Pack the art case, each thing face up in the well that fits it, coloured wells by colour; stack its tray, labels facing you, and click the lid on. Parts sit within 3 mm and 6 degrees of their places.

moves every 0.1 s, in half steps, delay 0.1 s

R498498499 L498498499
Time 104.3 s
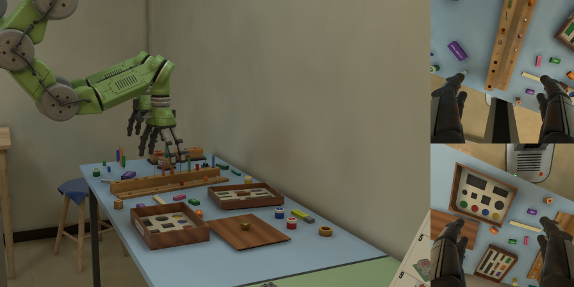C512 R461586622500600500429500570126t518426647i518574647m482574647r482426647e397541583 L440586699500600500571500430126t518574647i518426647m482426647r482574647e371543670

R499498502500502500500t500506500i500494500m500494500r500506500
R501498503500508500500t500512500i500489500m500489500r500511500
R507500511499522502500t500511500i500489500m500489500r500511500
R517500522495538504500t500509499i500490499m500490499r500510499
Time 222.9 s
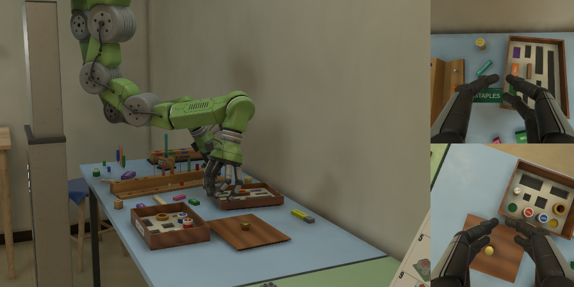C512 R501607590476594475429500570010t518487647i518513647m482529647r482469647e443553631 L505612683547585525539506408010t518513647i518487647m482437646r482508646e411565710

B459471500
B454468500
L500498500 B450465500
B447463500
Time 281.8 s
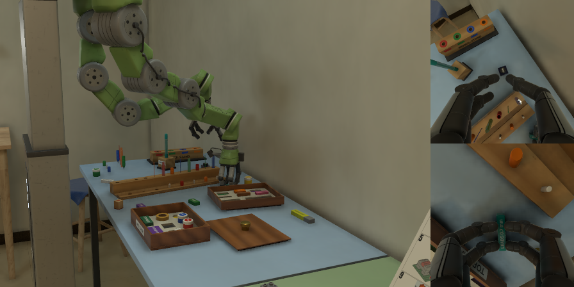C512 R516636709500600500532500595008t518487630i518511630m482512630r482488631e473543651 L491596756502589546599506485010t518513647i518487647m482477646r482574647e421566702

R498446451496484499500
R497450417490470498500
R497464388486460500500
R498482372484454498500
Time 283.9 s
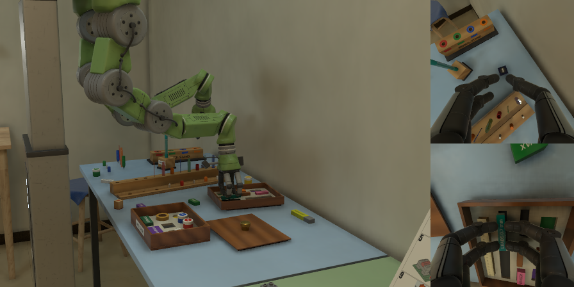C512 R516633662510598485474517595008t518487630i518511630m482512630r482488631e454556620 L492596756502589546599506485010t518513647i518487647m482477646r482574647e421565702

R494500501
R494500501
R496500501502500500500
R496500499509500506500
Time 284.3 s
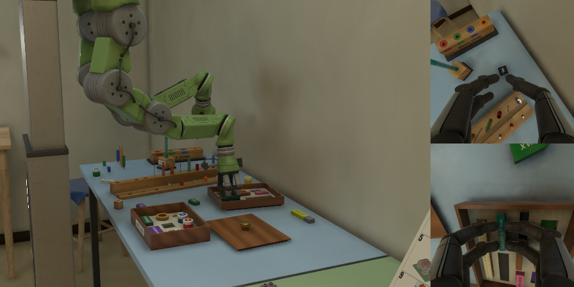C512 R515634663511598486474517595008t518487630i518511630m482512630r482488631e454557619 L491596756502589546599506485010t518513647i518487647m482477646r482574647e421565702

R498502498517500511500
R501502496520500513500
R503502494519500511500
R503500496511500506500
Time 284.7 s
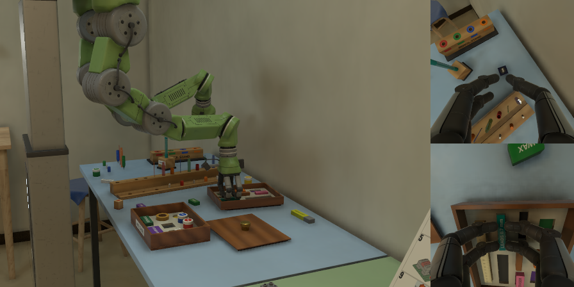C512 R515634663503600497474503596008t518487630i518511630m482511630r482488631e454557617 L491596756502589546599506485010t518513647i518487647m482477646r482574647e421565702

hold
hold
Rt500503499i500494497m500493497r500508496
Rt500501500i500498499m500498499r500503499
Rt500499500i500501500m500501500r500499500
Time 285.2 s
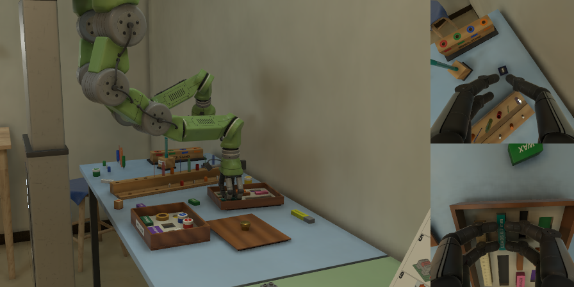C512 R516635663501600500474500596008t518487630i518511630m482511630r482488631e454557616 L491596756502589546599506485010t518513647i518487647m482477646r482574647e421565702

R498500498t500498500m500502500
Rt500497500i500503500m500503500r500497500
Rt500497500i500503500m500503500r500497500
Rt500495500i500507500m500506500r500494500
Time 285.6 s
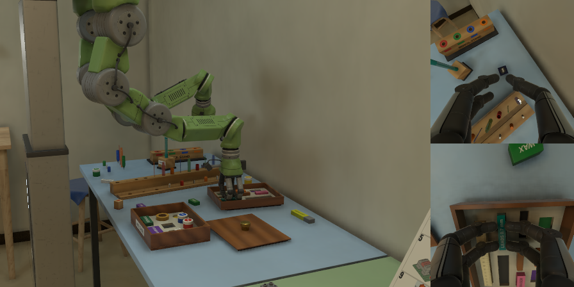C512 R516635662501600500474500596012t518485630i518513630m482513630r482486631e454557616 L491596756502589546599506485010t518513647i518487647m482477646r482574647e421565702

Ri500506500
Rm500504500r500496500
Rt500499501r500497500
Rt500499501
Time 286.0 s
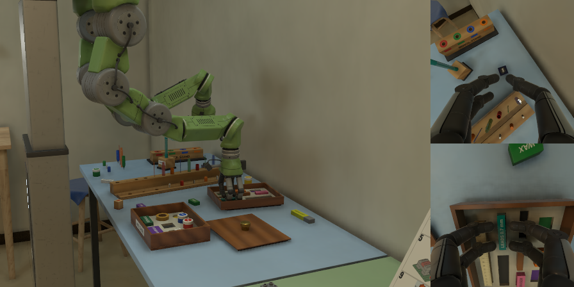C512 R516635662502600500473500596022t518481630i518519630m482519630r482481631e454557616 L491596756502589546599506485010t518513647i518487647m482477646r482574647e421565702

Rr500498500
Rr500499500
Rt500499501i500501500r500501500
Rr500501500
L500500500t500514500i500485500m500495500r500472504
R498494500 L499502506498496500500t500520500i500480500m500490500r500459500
R498486498 L499510518494490499500i500482500
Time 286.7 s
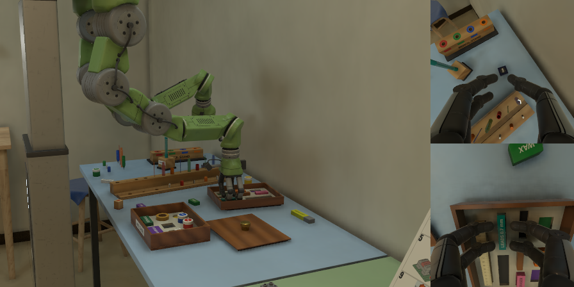C512 R515634662501600500474500596024t518480631i518520630m482519630r482481630e454557616 L492597757501589545599505487039t518528647i518473647m482471646r482543649e422565702

R501464496502502500500 L499528542486476498500
R504444490502504500500 L500546563479464495500
R513432472500510500500 L501564573477460492500
R523432445500518500500t500501499 L499574569479464491500
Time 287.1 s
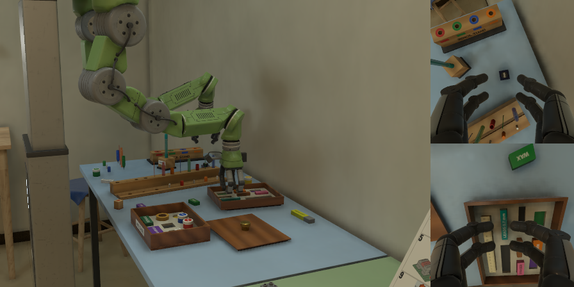C512 R517624660502600501477499597024t518480631i518520630m482519630r482481630e453554614 L492607769495594533600502509050t518533647i518467647m482467646r482534647e429563711

R534448414500526502500 L497568546485476492500
R539468393500532502500 L497554520493488495500
R537484382498536500500 L497534504
R531494377498538500500 L498516498
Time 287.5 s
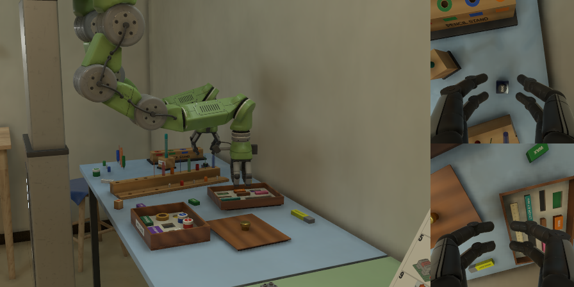C512 R525616639501600501499499600023t518481630i518520630m482519630r482481630e452551609 L491619775494597525598500520050t518533647i518467647m482467646r482534647e431563716

R524500376498538500500 L500504498502500498500
R519502378498538500500
R511500376498538500500
R505500377498538500500
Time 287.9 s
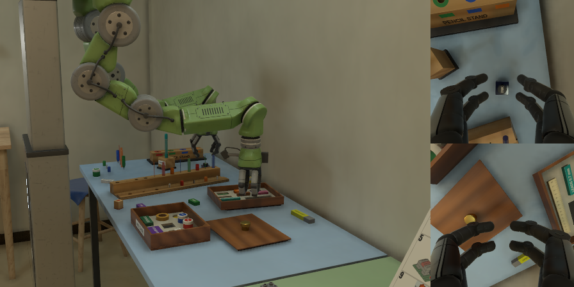C512 R529616613501600501527499596023t518481630i518520630m482519630r482481630e452551604 L492620775495597526598500520050t518533647i518467647m482467646r482534647e431563716

R497500376498538500500
R491500375498538500500
R483500376498538500500
R479500379498538500500
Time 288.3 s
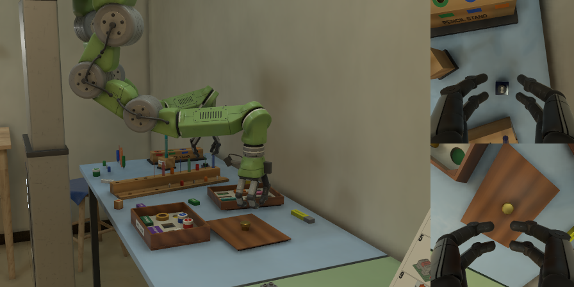C512 R528616586501600501553499585023t518481630i518520630m482519630r482481630e451551600 L492620775495597526598500520050t518533647i518467647m482467646r482534647e431563716

R475500389498534500500
R476500407498528500500
R483500441498518500500
R491500470498510502500
